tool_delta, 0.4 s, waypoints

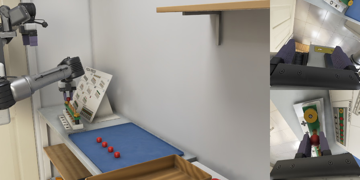R -412 468 1877, 0 100 0, 93 0 36, 23. L -562 128 1746, 0 100 0, 60 0 -80, 94. Base. Camera 596, -1 22 97, 100 3 0

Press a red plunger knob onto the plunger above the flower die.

R500500516500500500478
